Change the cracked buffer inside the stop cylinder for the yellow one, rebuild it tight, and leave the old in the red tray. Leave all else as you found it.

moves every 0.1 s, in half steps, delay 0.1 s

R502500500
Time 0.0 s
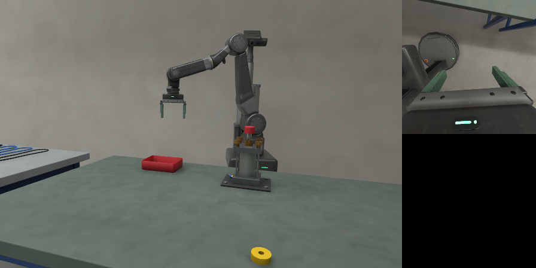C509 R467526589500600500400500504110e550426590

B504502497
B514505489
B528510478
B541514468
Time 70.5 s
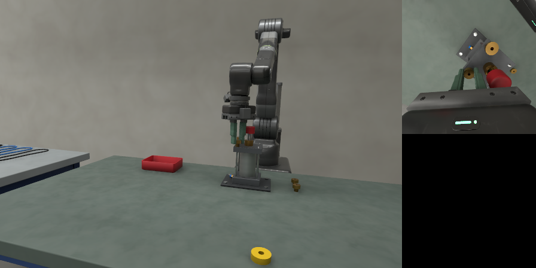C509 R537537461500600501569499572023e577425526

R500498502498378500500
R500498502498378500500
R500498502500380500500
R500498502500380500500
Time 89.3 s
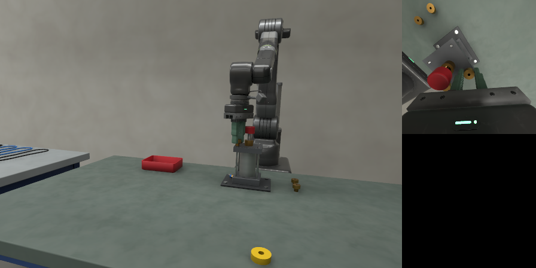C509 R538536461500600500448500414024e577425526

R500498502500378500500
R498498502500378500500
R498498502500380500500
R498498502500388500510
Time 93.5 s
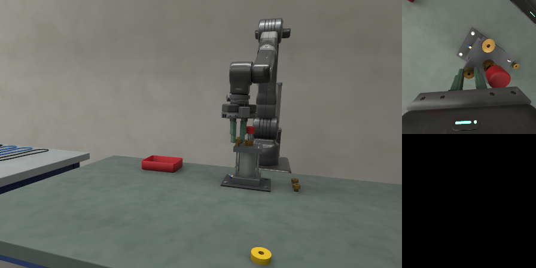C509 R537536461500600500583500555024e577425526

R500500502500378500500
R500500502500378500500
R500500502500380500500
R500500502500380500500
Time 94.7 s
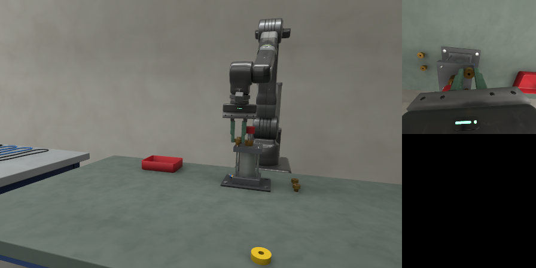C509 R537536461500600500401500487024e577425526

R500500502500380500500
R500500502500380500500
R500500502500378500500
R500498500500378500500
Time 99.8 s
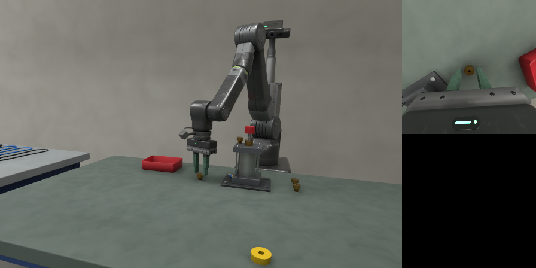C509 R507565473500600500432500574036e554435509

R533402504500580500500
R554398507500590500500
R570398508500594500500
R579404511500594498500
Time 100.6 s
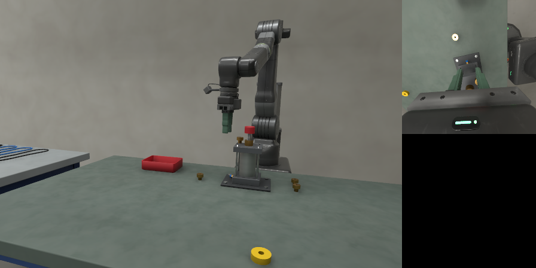C509 R534525477500600500554500584031e582422543

R554474507500586500500
R537520504500588498500
R520556501500582498500
R510572498500570498500
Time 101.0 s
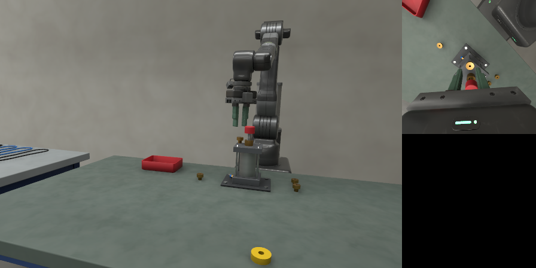C509 R542527478500600500593500536031e584422547

R504562499500552500500
R500540500500532500500
R500518502500514500500
R500504502498504500469
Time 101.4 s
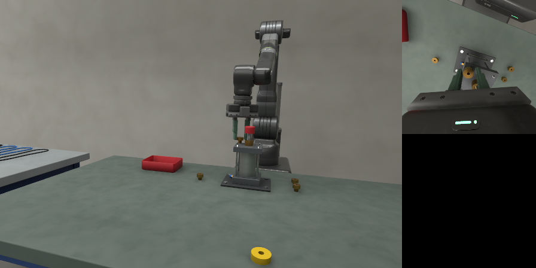C509 R543537478500600500600500510031e582423541

hold
R500500500500498500500
hold
hold
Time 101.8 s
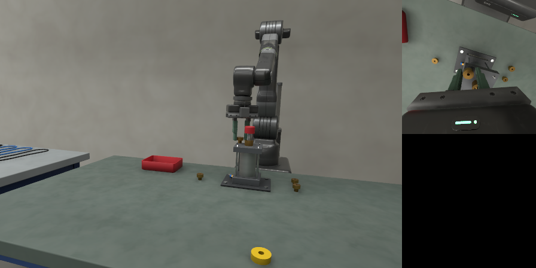C509 R542537478500600500599500510023e582423541

hold
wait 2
R502498502500450500500
R502498502500400500500
R502498502500380500500
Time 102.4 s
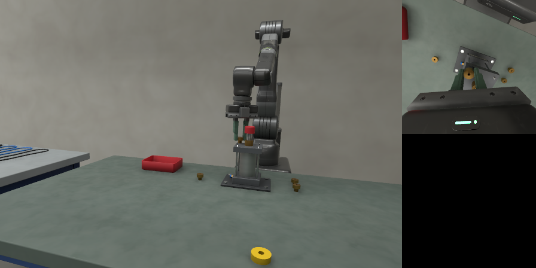C509 R542537478500600500590500544023e582423541

R502498502500378500500
R504498501500378500500
R504498501500378500500
R504498501500376500500
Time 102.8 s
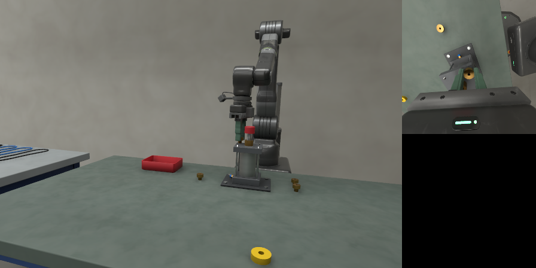C509 R542537478500600500533500594023e582423541

R504498501500376500500
R504498501500378500500
R504498501500378500500
R504498501500378500500
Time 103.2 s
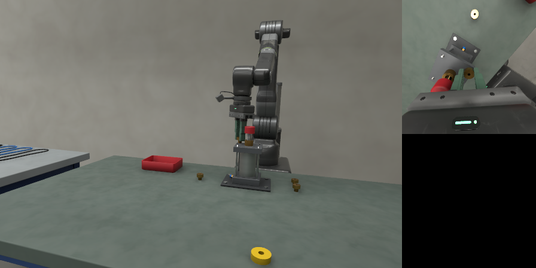C509 R542537478500600500437500578023e582423541

R502498502500378500500
R502498502500378500500
R503498504500378500500
R503498504500378500500
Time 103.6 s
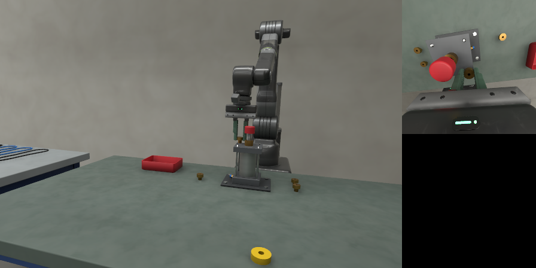C509 R542536478500600500400500500023e582423541

R503498504500378500500
R502498502500378500500
R502498502500376500500
R502498502500376500500
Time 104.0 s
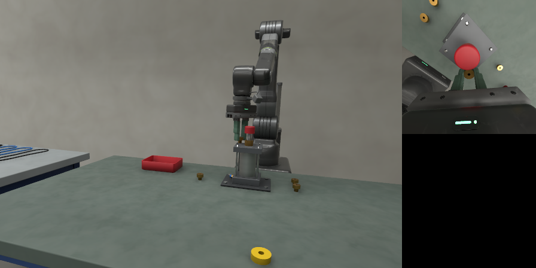C509 R542536478500600500429500429023e582423541

R502498502500378500500
R502498502500380500500
R502498502500380500500
R502498502500380500500
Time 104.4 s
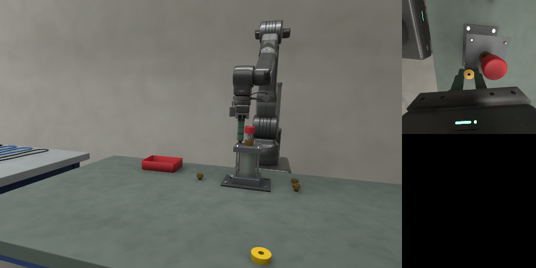C509 R542536478500600500512500401023e582423541

R502498502500386500510
R502498502500426500507
R502498502500480500500
R502498500500544500500
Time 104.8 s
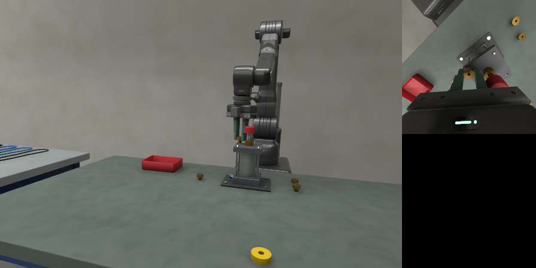C509 R543536478500600500569500427033e582423541

R500500500500594500500
R500500500500616500500
R500500500500620500500
R500500500500622500500
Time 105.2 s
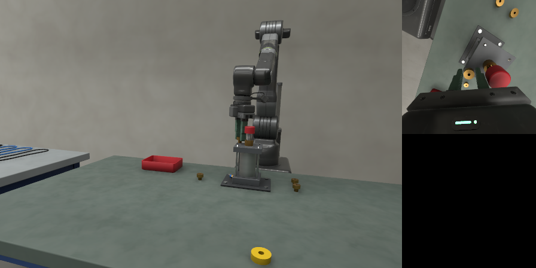C509 R543536478500600500510500400030e582423541

R500500500500622500500
R500498502500620500500
R500498502500620500500
R500500500500622500500
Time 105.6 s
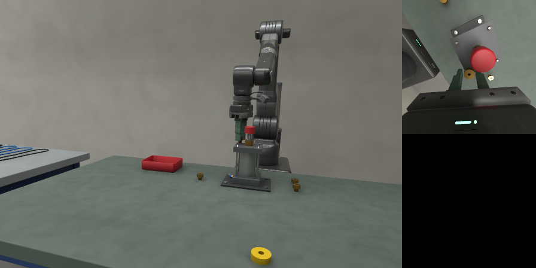C509 R543536478500600500428500430030e582423541

R500500500500622500500
R500500500500620500500
R500500500500620500500
R502500500500620500500
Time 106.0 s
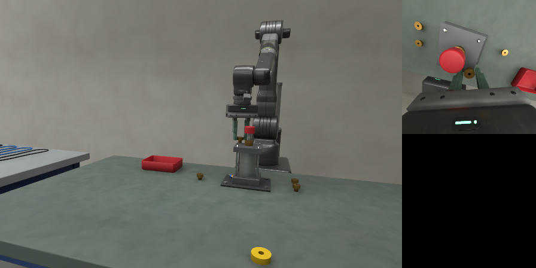C509 R542536478500600500401500513030e582423541

R502498500500620500500
R500498502500622500500
R500500502500622500500
R500500502500620500500
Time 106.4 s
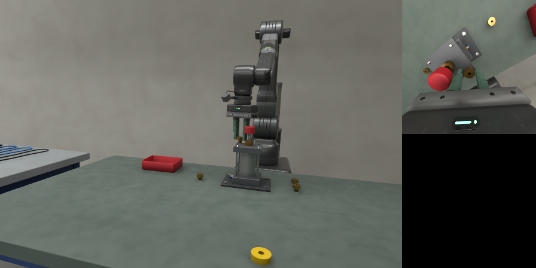C509 R543536478500600500448500585030e582423541

R500500500500620500500
R500500500500622500500
R500500500500622500500
R500500500500620500500
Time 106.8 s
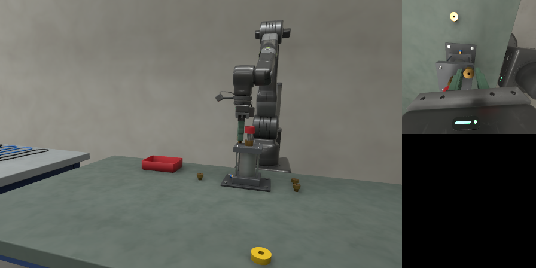C509 R543536478500600500534500594030e582423541

R500500500498620500500
R500498502498620500500
R502498502500614500470
R502500500500574500500
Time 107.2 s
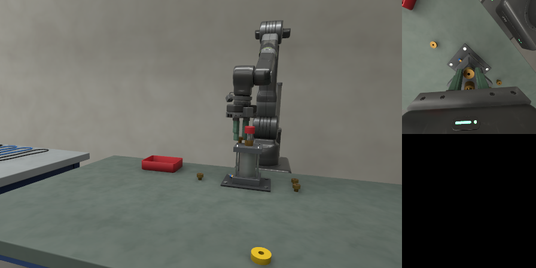C509 R543536478500600500594500533030e582423541

R500500500500528500500
hold
hold
hold
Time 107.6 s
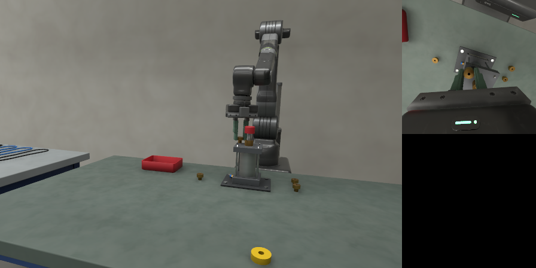C509 R542536478500600500599500511023e582423541

hold
R502500502500450500500
R502500502500400500500
R502498502500380500500
R502498502500378500500
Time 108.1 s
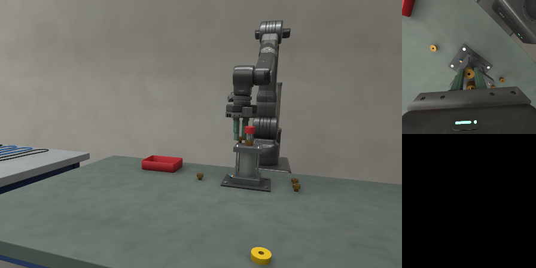C509 R542536478500600500578500563023e582423541

R502498502500378500500
R502498502500376500500
R502498502500376500500
R503498504500378500500
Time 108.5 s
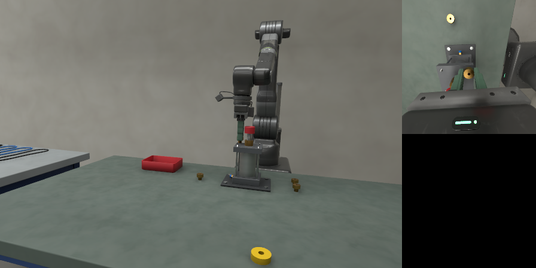C509 R542536478500600500500500600023e582423541

R503498504500378500500
R502498502500376500500
R502498502500376500500
R502498502500378500500
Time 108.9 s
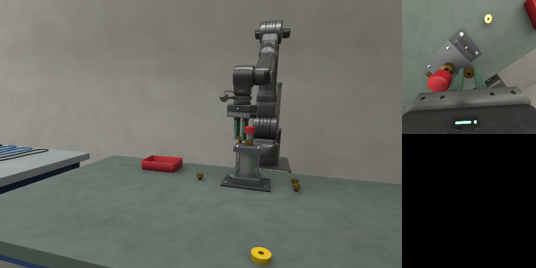C509 R542536478500600500415500553023e582423541

R502498502500378500500
R502498502500378500500
R502498502500378500500
R502498502500378500500
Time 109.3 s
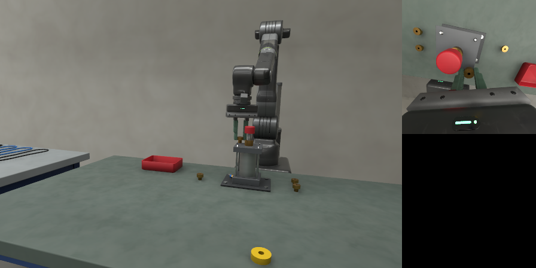C509 R542536478500600500406500467023e582423541

R502498502500376500500
R502498502500376500500
R502498502500378500500
R502498502500378500500
